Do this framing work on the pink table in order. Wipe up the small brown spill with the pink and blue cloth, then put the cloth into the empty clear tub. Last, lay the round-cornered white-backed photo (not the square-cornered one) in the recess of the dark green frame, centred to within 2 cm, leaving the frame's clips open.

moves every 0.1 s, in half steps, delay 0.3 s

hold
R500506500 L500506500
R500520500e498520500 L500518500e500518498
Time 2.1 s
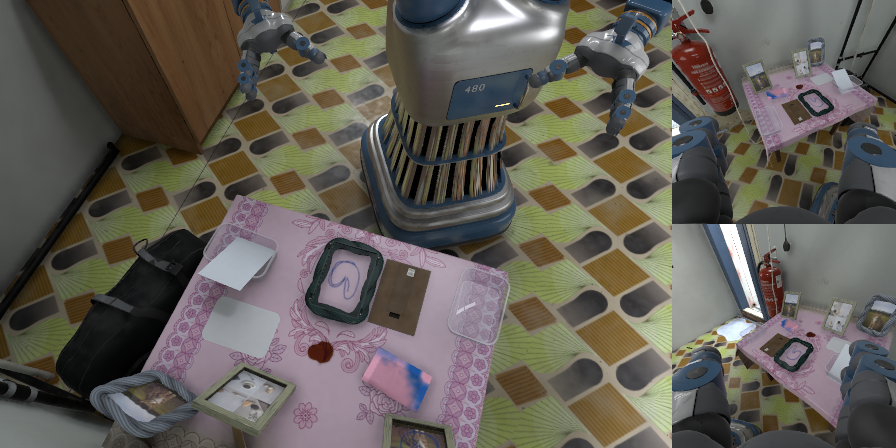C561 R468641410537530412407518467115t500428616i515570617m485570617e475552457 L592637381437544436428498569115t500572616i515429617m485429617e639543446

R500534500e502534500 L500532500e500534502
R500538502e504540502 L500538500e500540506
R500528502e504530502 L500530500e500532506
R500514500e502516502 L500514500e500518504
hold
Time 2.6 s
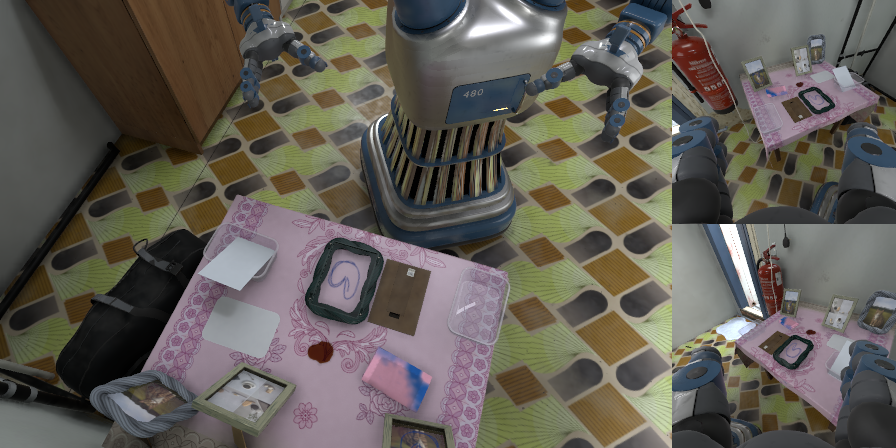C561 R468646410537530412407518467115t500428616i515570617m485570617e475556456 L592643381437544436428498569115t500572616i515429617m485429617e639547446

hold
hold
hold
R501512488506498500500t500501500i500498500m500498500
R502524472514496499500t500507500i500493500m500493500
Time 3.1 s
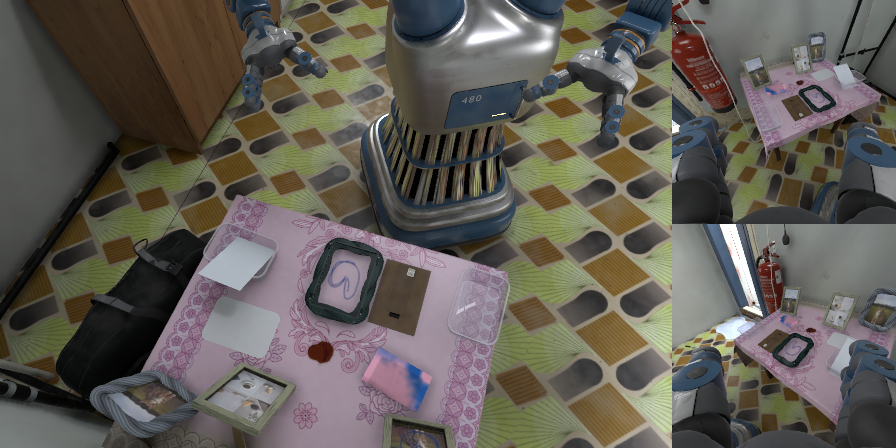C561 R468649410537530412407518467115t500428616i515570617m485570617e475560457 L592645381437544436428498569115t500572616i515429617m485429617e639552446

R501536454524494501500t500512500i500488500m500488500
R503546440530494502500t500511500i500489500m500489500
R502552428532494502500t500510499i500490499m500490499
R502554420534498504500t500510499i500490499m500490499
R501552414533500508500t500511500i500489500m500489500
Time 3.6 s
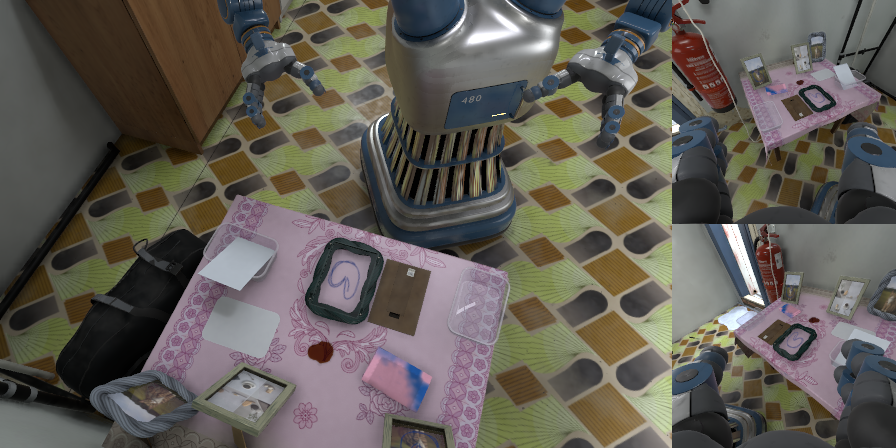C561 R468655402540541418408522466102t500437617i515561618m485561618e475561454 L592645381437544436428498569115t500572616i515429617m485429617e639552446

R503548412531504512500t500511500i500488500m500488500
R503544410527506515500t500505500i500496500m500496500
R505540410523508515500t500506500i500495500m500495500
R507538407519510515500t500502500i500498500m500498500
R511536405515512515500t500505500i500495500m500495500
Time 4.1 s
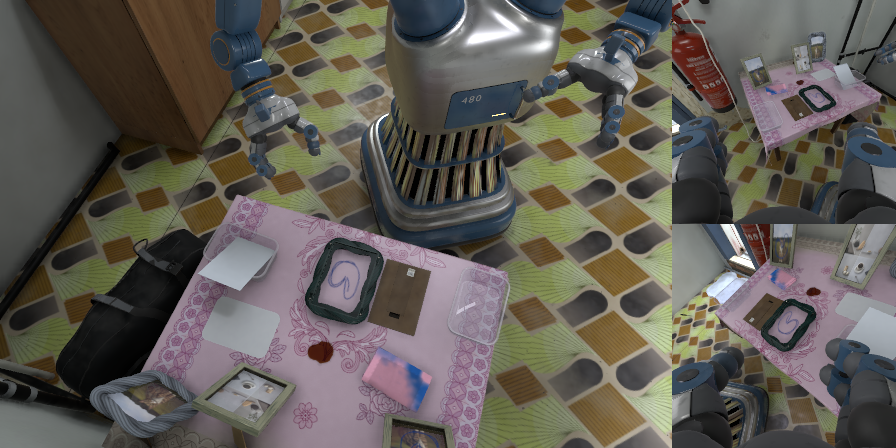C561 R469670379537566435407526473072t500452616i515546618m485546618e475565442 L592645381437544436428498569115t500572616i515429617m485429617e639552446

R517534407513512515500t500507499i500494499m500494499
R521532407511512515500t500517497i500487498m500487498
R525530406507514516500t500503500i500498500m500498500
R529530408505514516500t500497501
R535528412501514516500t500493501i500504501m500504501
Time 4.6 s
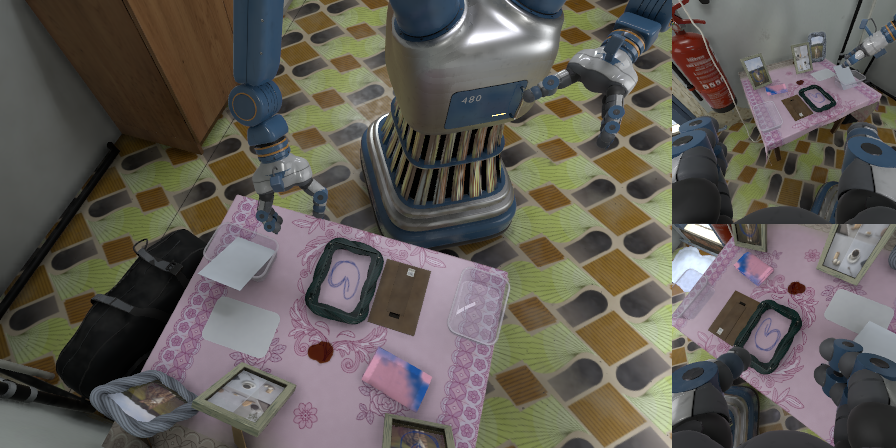C561 R472680353521580444402516486060t500459616i515541617m485541617e479572426 L592646381437544436428498569115t500572616i515429617m485429617e639552446

R543526411499514516500
R547524415499514514500
R555522417497514514500
R560520421493514514500
R564520424491514513500
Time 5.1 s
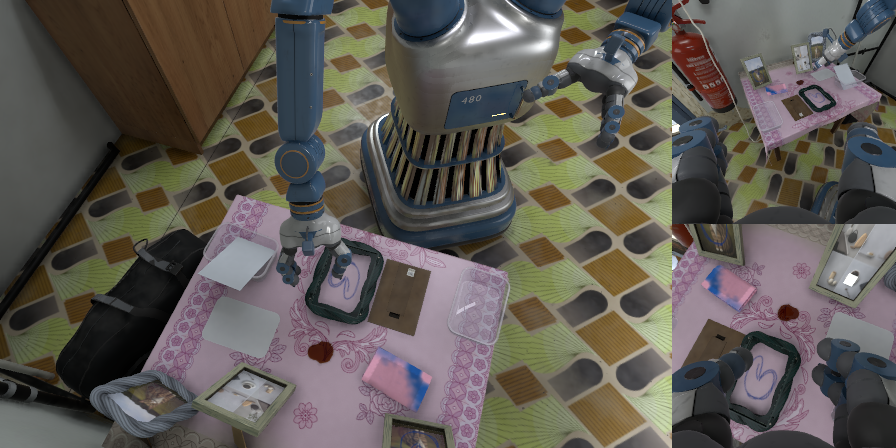C561 R482688328502583444400502499059t500459616i515540617m485540617e490582408 L592645381437544436428498569115t500572616i515429617m485429617e639552446

R568518430489514513500
R576514434489512513500
R581512439487510511500 L500500502
R583514445484510509500
R573526448484510507500
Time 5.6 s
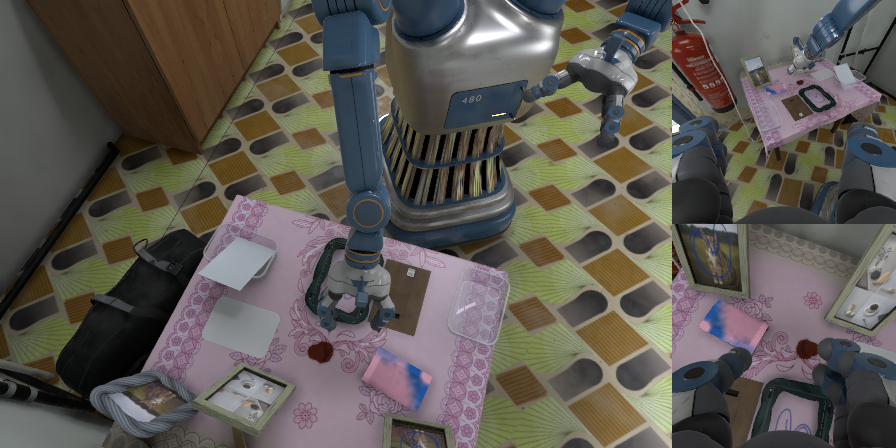C561 R500694307484578439401490513060t500458616i515540617m485540617e501595396 L592646381437544436428498569115t500572616i515429617m485429617e639552446

R559538449488508505500 L500500500
R530548458492504504500
R504550470
R491532484
hold
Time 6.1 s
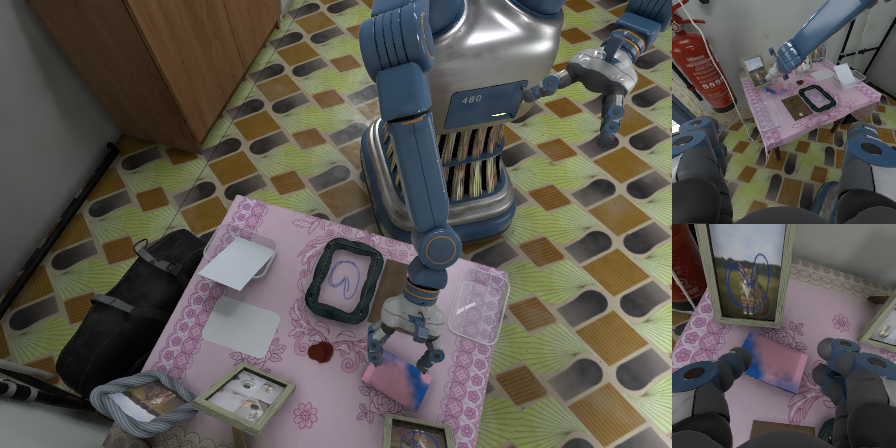C561 R519701292474569432404486523060t500458616i515540617m485540617e517612387 L592646381437544436428498569115t500572616i515429617m485429617e639552446

hold
R500500502
R500504500
R500520500498502500500
R500538500
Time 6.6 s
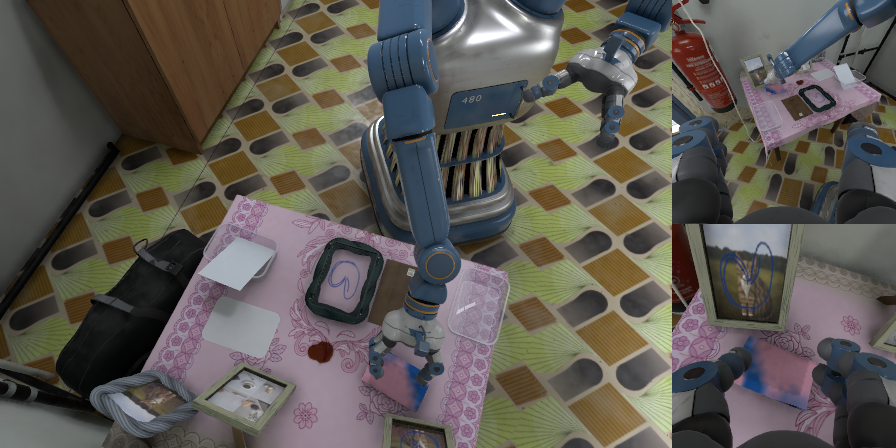C561 R518706289473568432404485523060t500458616i515540617m485540617e520622386 L592646381437544436428498569115t500572616i515429617m485429617e639552446

R500546500496502500500
R500542500496502502500
R500534502498502502500
R500524502498502500500
R500520500
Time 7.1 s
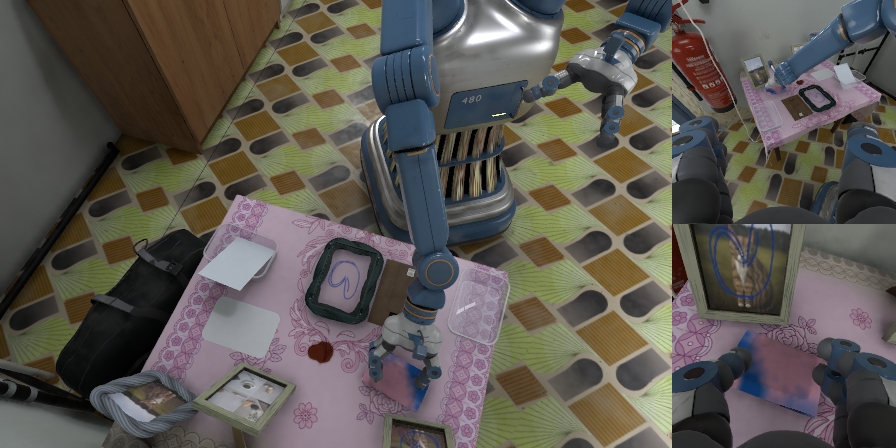C561 R518715289472567431404485525060t500458616i515540617m485540617e522629386 L592646381437544436428498569115t500572616i515429617m485429617e639552446

R500518500
hold
R500506502
hold
hold
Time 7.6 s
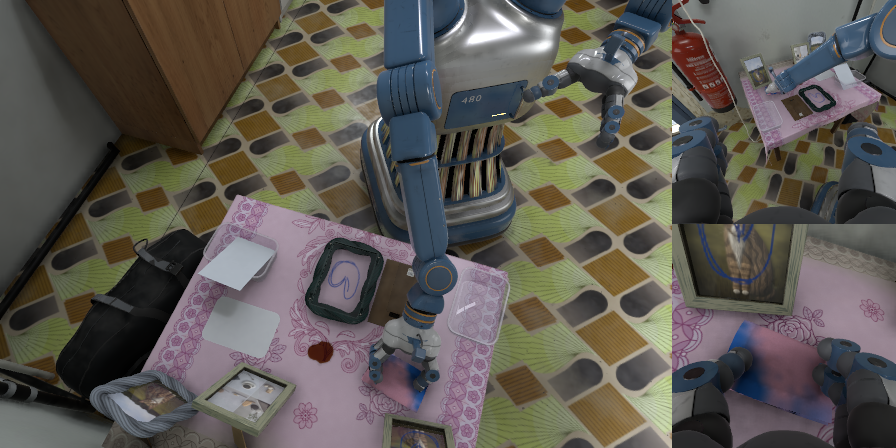C561 R518720289471565430405485526059t500458616i515540617m485540617e524637387 L592646381437544436428498569115t500572616i515429617m485429617e639552446

R500506502500498502500t500502500i500497500m500497500
R500506502498498504500t500505500i500495500m500495500
R498506502500498506500i500495500
R498506502502498506500t500505500i500495500m499495500
R500506502502496504500t500505500i500495500m499495500
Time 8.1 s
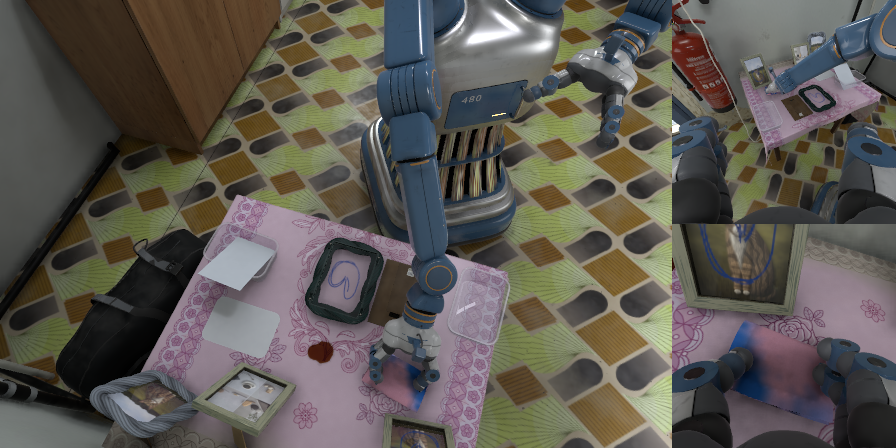C561 R518720289471565430404485525059t500459616i515540618m485540617e524637387 L592646381437544436428498569115t500572616i515429617m485429617e639552446

R500506504502496504500i500495500m499495500
R498506504502496506500t500504500i500495500m499495500
R500506502504496506500t500504501i500495500m499494500
R500506502504496506500t500504501i500495500m500494500
R500506504504496506500t500504501i500495500m500494500
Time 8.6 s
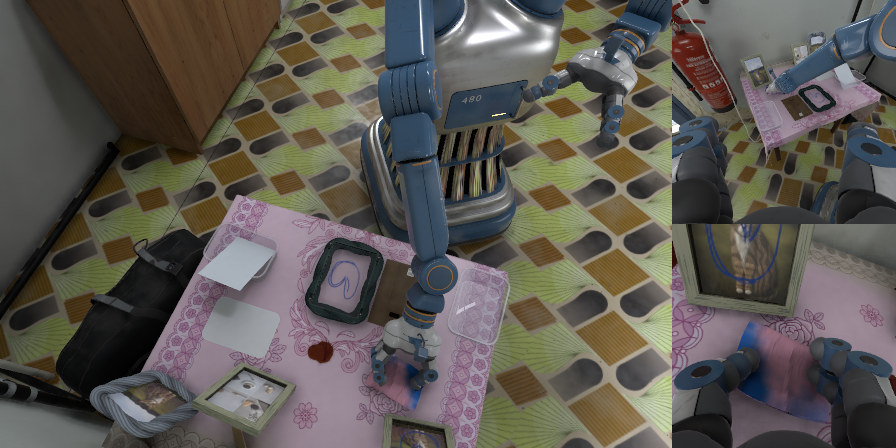C561 R518720289471564429404482522045t500466616i515532618m485534618e525637387 L592646381437544436428498569115t500572616i515429617m485429617e639552446

R500508504504496506500t500505500i500494500m500494500
R500508504504494508500t500506500i500494500m500494500
R498508504504494508500t500505500i500494500m500494500
R498508502504494508500t500505500i500494499m499493499
R500506502505492510500t500505500i500494499m499493499
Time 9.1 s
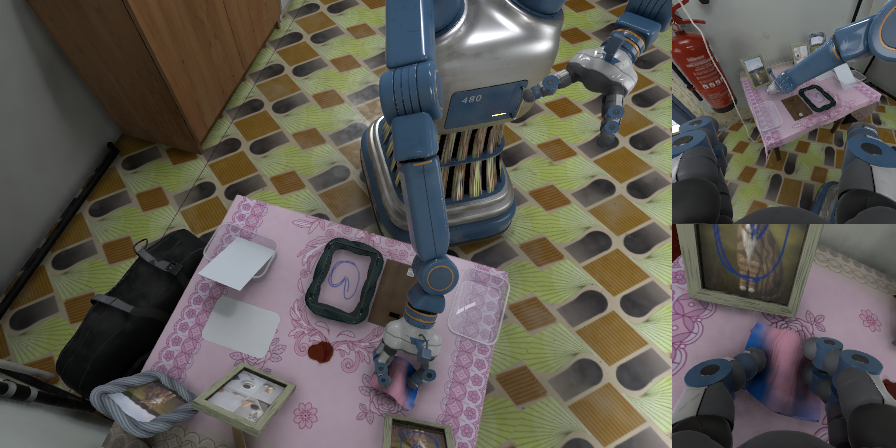C561 R519720289471564429404477518031t500472616i515525618m485527618e525637387 L592646381437544436428498569115t500572616i515429617m485429617e639552446

R500506504505492510500t500504500i500494499m499493499
Rt500504500i500495500
Rt500504501i500496501m499494500
Ri500495500m499494500
Rt500504501i500493503m499493502
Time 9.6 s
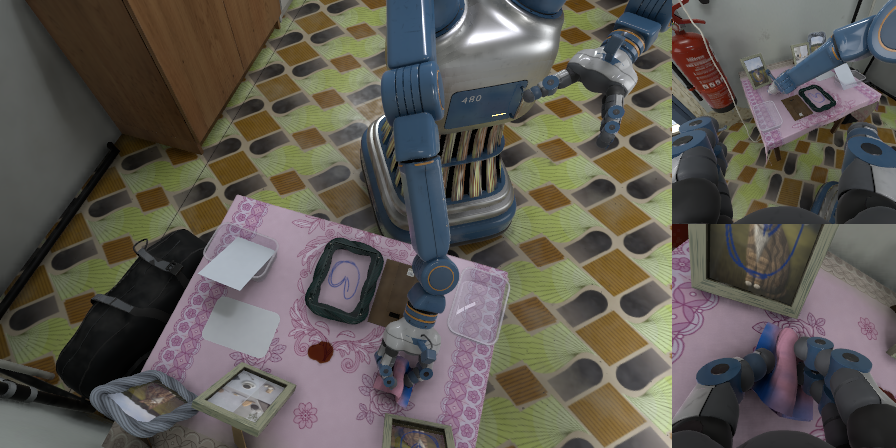C561 R519721289471564429405470512017t500480615i515518617m485520618e526637387 L592646381437544436428498569115t500572616i515429617m485429617e639552446

R500506502t500505500i500493502m499492502
Rt500506500i500492500m499491500
Rt500507499i500492497m499494499
Rt500502499m498497498
Rm498497498
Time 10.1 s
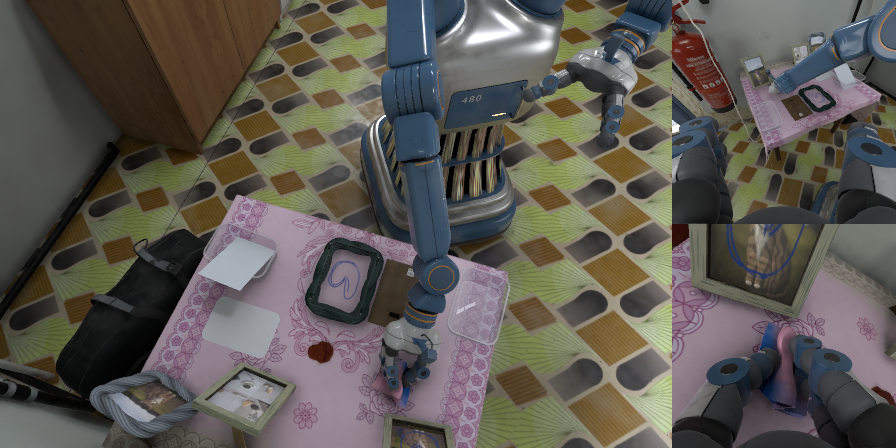C561 R519720289470564429406469511006t500485617i515513621m486514621e526637387 L592646381437544436428498569115t500572616i515429617m485429617e639552446

Rm498497498
R498506502m498498498
R490496505m498498498
R476484509t500507497i500498499m498495498
R451476513506498498500t500516491i499490495m499487494
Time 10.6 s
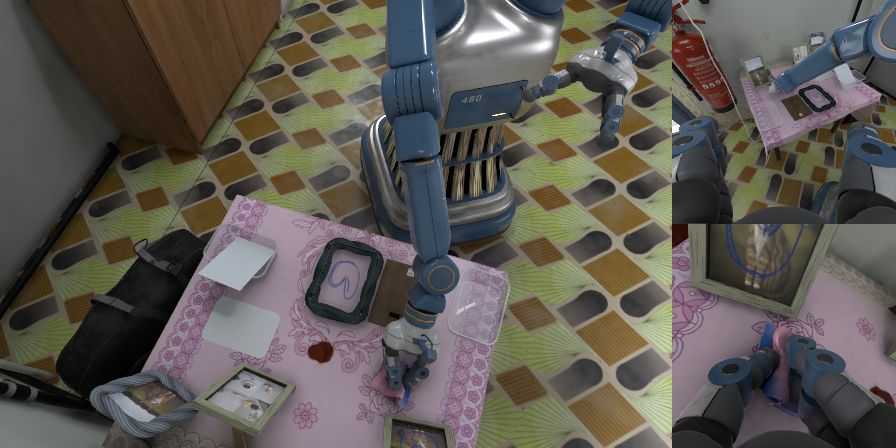C561 R519720289470564429406469512004t500484618i516509620m486512621e526637387 L592646381437544436428498569115t500572616i515429617m485429617e639552446

R433476516510494493500t500523483i499483489m499479488
R429484518512492491500t500525480i499479486m499476485
R435494518514492493500i499481487
R449502513512494495500
R462506508506496496500t500525480i497484489m500476484
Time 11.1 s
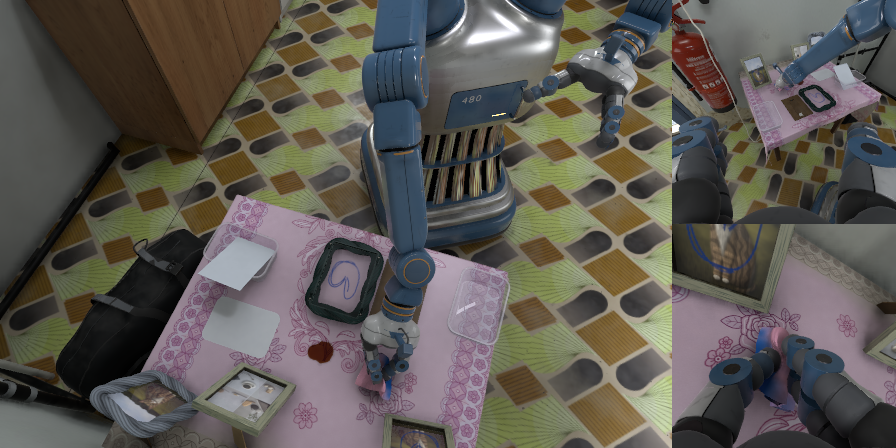C561 R507716292474568432404471507000t500486617i517506619m485510621e518629387 L592646381437544436428498569115t500572616i515429617m485429617e639552446

R472514508504498498500
R478518507
R480520507
R482518505i495488491
R488512505500500498500
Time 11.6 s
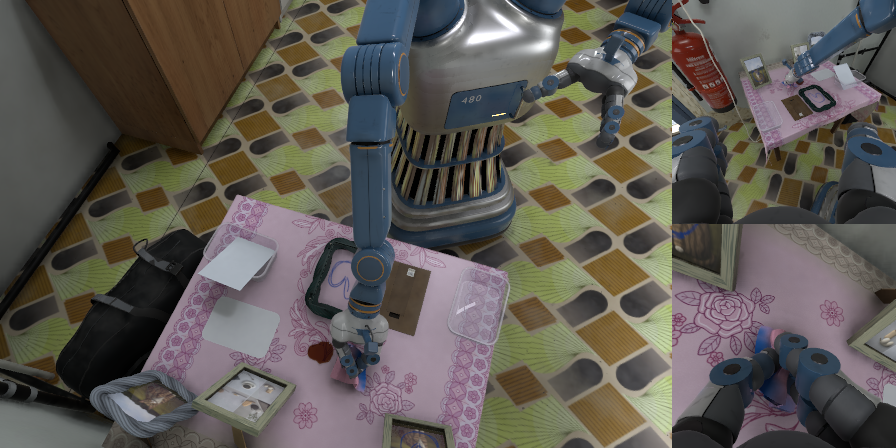C561 R495718295480574436403474501000t500486617i520500615m485509620e510627388 L592646381437544436428498569115t500572616i515429617m485429617e639552446

hold
hold
Ri494492494
R498508502
R484508507
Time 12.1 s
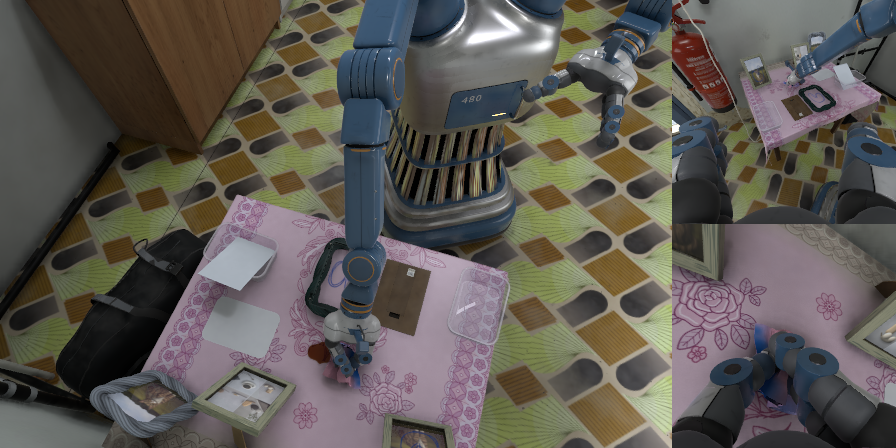C561 R493720295480574436403475501000t500487617i521496613m485509620e508630389 L592646381437544436428498569115t500572616i515429617m485429617e639552446

R467508514
R455508519
R451508519
R449506521t500524481
R449508521
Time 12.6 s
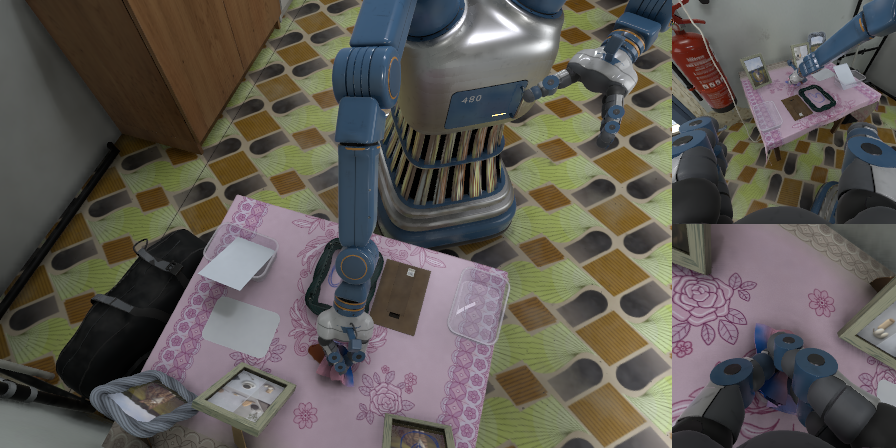C561 R489720296480574436403475501000t500487617i521495612m485509620e506629389 L592646381437544436428498569115t500572616i515429617m485429617e639552446

R449508519
R451506521
R457508526
R470506530
R495506522
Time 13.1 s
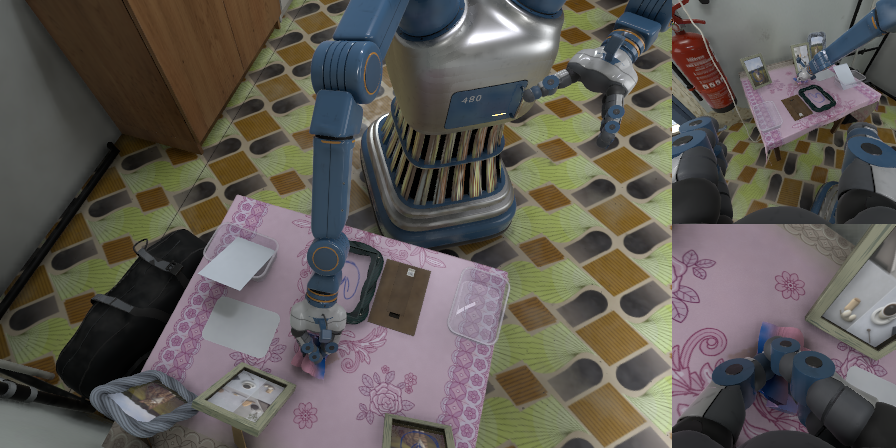C561 R475720301480574436403475501000t500488616i518493610m485510620e498628392 L592646381437544436428498569115t500572616i515429617m485429617e639552446

R527506509
R546506495
R555506487
R555506485
R553506485
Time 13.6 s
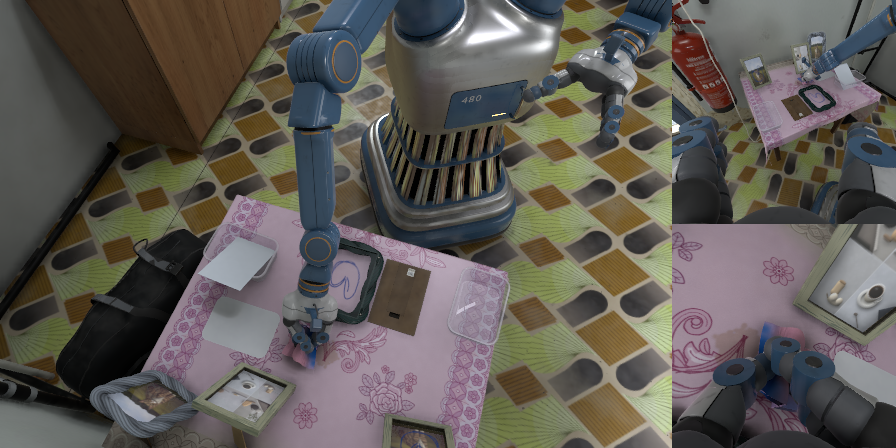C561 R473720306480574436403474501000t500489616i518493611m484510621e489627397 L592646381437544436428498569115t500572616i515429617m485429617e639552446

R553506483
R555506483
R553506483
R553506485
R551506485
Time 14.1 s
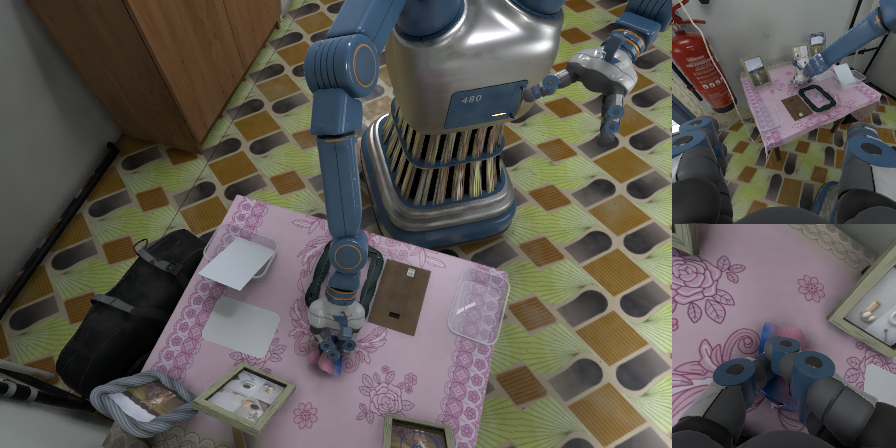C561 R487720301479574436403474501000t500489616i518493611m484510621e496627393 L592646381437544436428498569115t500572616i515429617m485429617e639552446

R543506486
R530506492
hold
hold
hold
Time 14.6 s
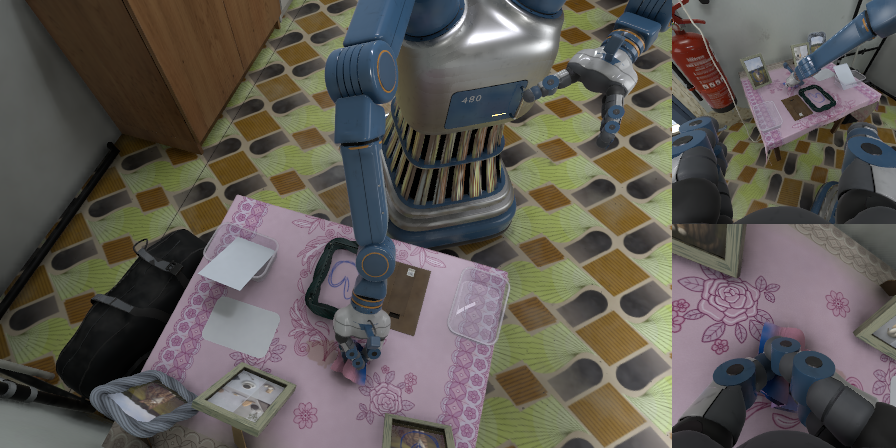C561 R498720297479574436403474501000t500489616i518493611m484510621e504628390 L592646381437544436428498569115t500572616i515429617m485429617e639552446

R512486503502502496500
R520464507504506494500
R529436510504510494500
R535416512506510492500
R537406514507512490500
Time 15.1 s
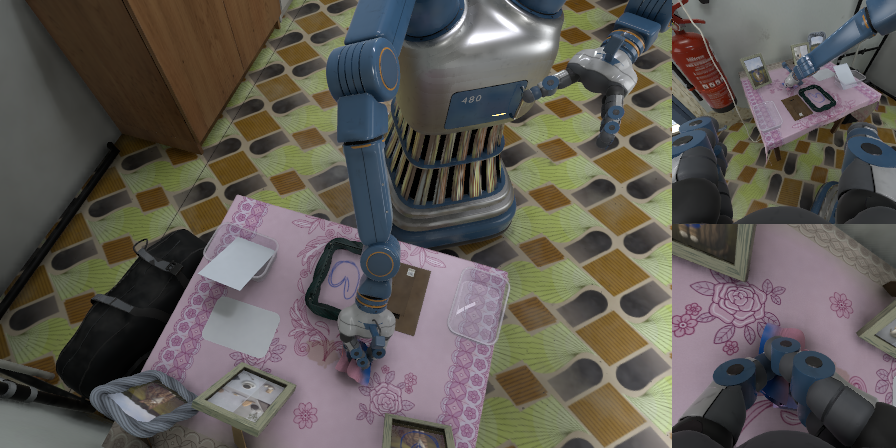C561 R500718298480575437403476502000t500489616i518493611m484510621e505627390 L592646381437544436428498569115t500572616i515429617m485429617e639552446

R539406516507512490500
R547410519507512490500
R557416523507514490500
R570432526509514489500
R582450531509512489500
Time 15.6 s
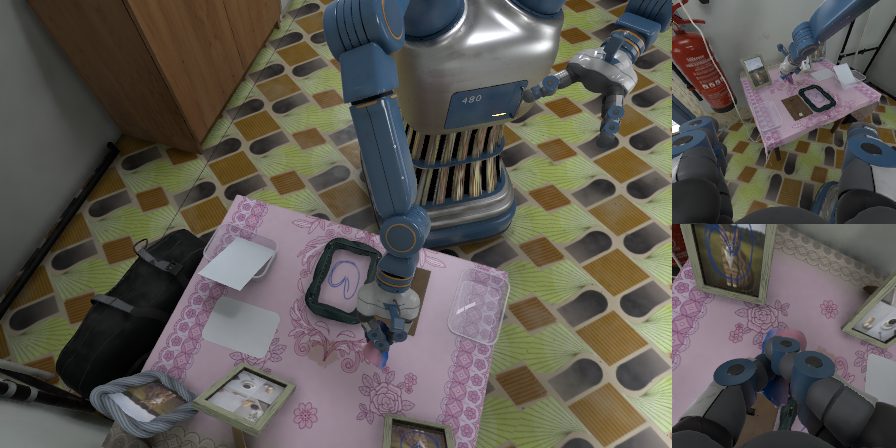C561 R510695301480580443402483511000t500490616i518493611m483510621e505606391 L592646381437544436428498569115t500572616i515429617m485429617e639552446

R590470535508512492500
R594484537506512492500
R596492537506510492500
R596494537506510492500
R594494537506510492500
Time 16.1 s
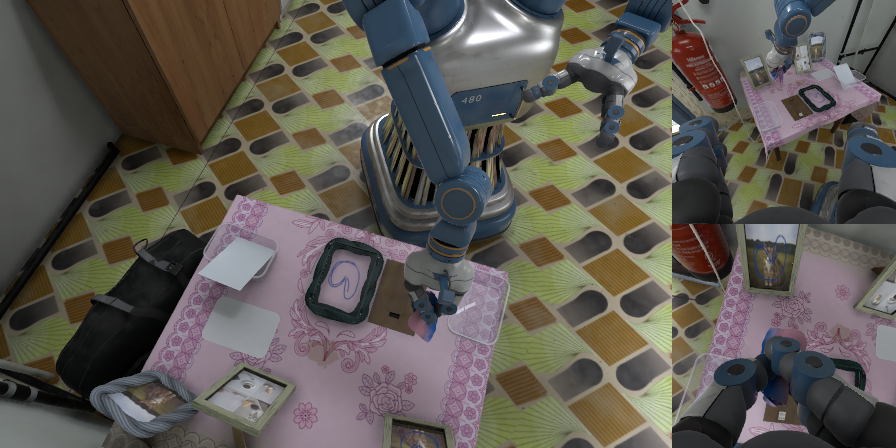C561 R531681310481586452403490521000t500490616i518493611m483511621e511592393 L592646381437544436428498569115t500572616i515429617m485429617e639552446

R590492535506510494500
R576494532506508494500
R557498523504506496500
R531498512502504498500
R510498503502502498500
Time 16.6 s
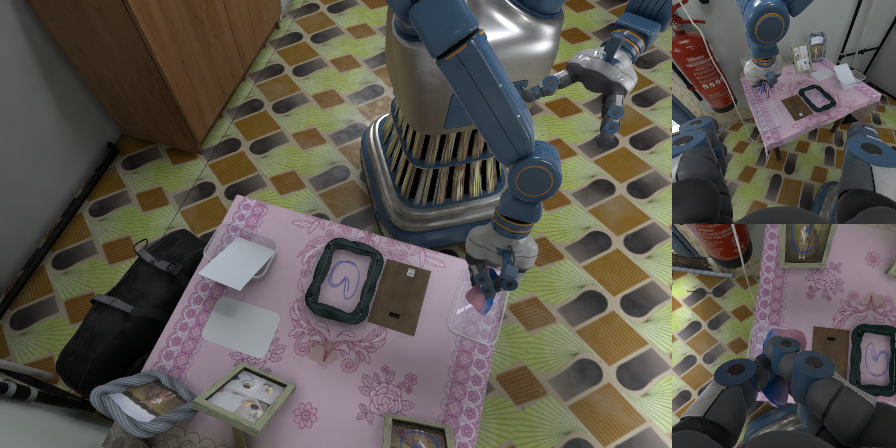C561 R557679319483589458405496529000t500490616i518493611m483511621e523589393 L592646381437544436428498569115t500572616i515429617m485429617e639552446

hold
hold
hold
hold
hold
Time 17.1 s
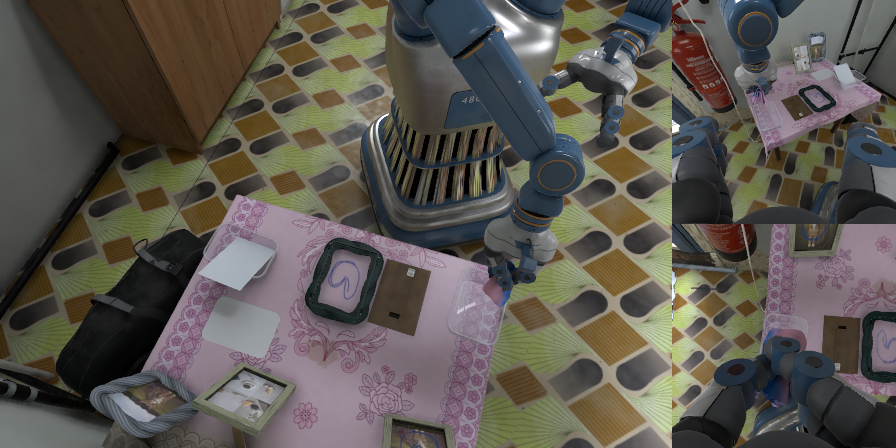C561 R562679322484590460405497532000t500490616i518493611m483511621e527589392 L592646381437544436428498569115t500572616i515429617m485429617e639552446

hold
hold
hold
hold
hold
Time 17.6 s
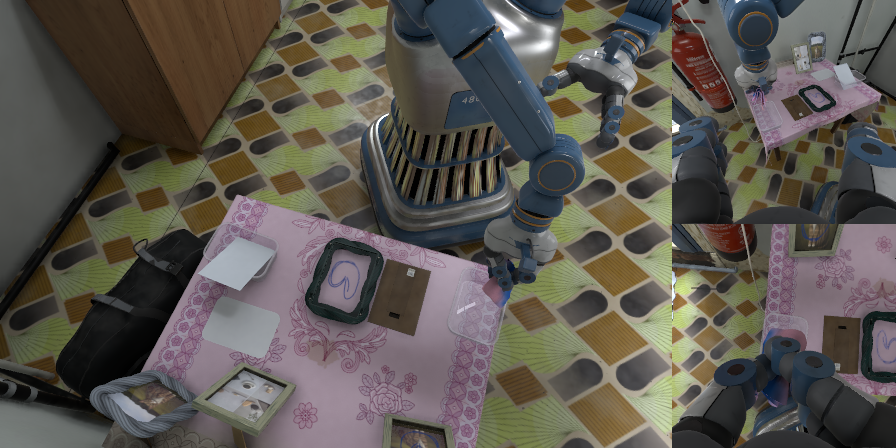C561 R562679322484590460405497532000t500490616i518493611m483511621e527589392 L592646381437544436428498569115t500572616i515429617m485429617e639552446

R500502500
R498520498502502498500
R496540496508502496500
R496556496512500495500
R494566494512500495500
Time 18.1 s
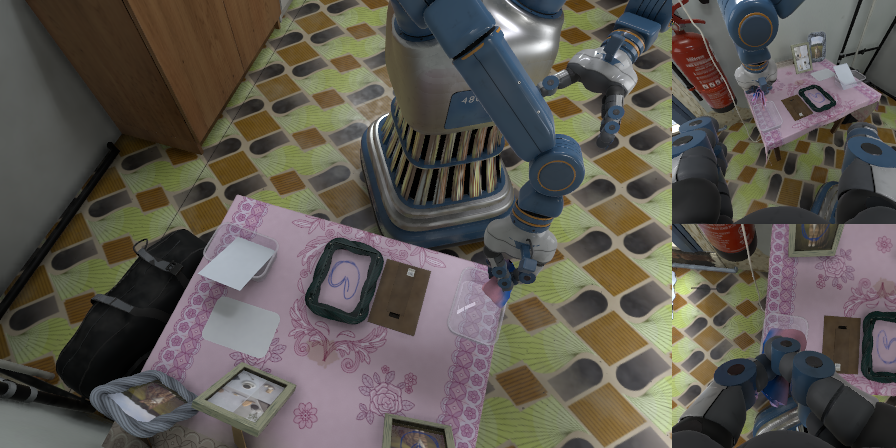C561 R562680321484590460405497532000t500490616i518493611m483511621e527590392 L592646381437544436428498569115t500572616i515429617m485429617e639552446

R494570494514500493500
R494570492514500493500
R494568492514500493500
R494566494512500493500
R496556496510500495500
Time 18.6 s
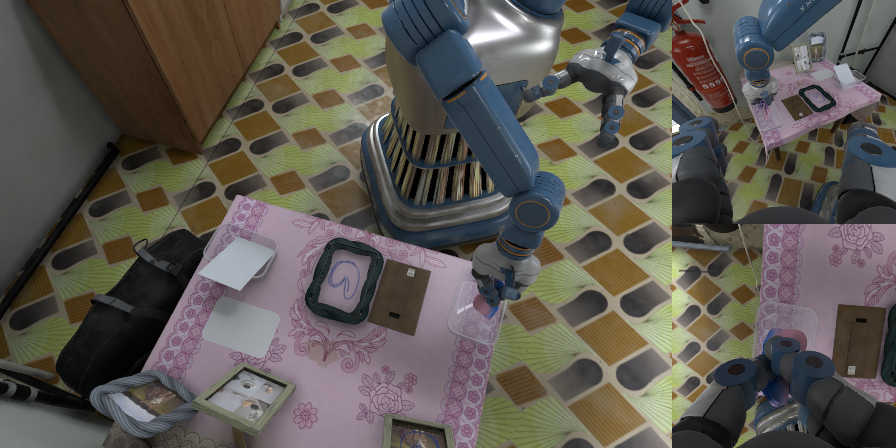C561 R561695320487595470405497532000t500490616i518493611m483511621e527603388 L592646381437544436428498569115t500572616i515429617m485429617e639552446

R496542496508502496500
R498522498
hold
R500498502500500500500
hold
